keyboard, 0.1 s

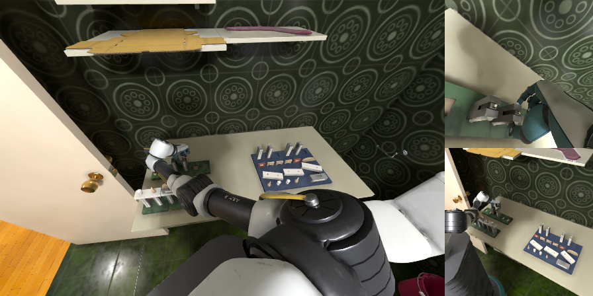R -222 654 544, 20 98 -3, 19 -1 98, 27, tips 15 18 124, 15 75 125, 6 44 64, -10 42 57, -21 41 52. Base. Head -38 46. Camera 764, 0 72 69, 100 0 0

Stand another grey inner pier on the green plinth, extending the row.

> d4 r7 w1 z4 middle 0 1 1 ring 0 0 4 little -1 0 3
